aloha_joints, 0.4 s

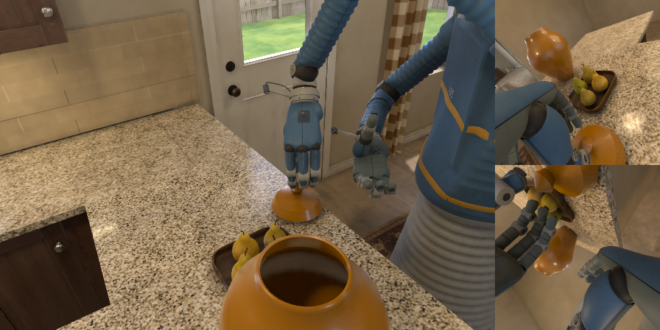R joints 35 24 100 111 -19 -17 58, 370 264 249, -7 66 75, -5 74 -67, 154, tips 27 -18 196, 37 167 198, 7 168 200, -22 168 194. L joints 135 -15 15 104 -39 -56 151, 581 235 133, 0 0 -100, 17 -99 0, 53, tips 26 -35 198, 37 -115 200, 7 -115 199, -22 -116 193. Torso joints 402. Camera 440 1124 756, 27 -80 -54, -96 -27 -7
[2.348, -0.270, 0.255, 1.813, -0.679, -0.984, 2.642, 0.35, 0.026, -0.035, 0.198, 0.037, -0.115, 0.200, 0.007, -0.115, 0.199, -0.022, -0.116, 0.193, 0.616, 0.422, 1.744, 1.938, -0.339, -0.292, 1.019, 1.00, 0.027, -0.018, 0.196, 0.037, 0.167, 0.198, 0.007, 0.168, 0.200, -0.022, 0.168, 0.194, 0.402]

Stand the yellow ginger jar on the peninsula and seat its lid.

[2.277, -0.292, 0.231, 1.795, -0.697, -0.940, 2.678, 0.28, 0.027, -0.044, 0.197, 0.037, -0.109, 0.199, 0.007, -0.110, 0.199, -0.022, -0.111, 0.193, 0.617, 0.423, 1.744, 1.939, -0.339, -0.291, 1.020, 1.00, 0.026, -0.017, 0.196, 0.037, 0.166, 0.199, 0.007, 0.168, 0.200, -0.022, 0.168, 0.194, 0.401]
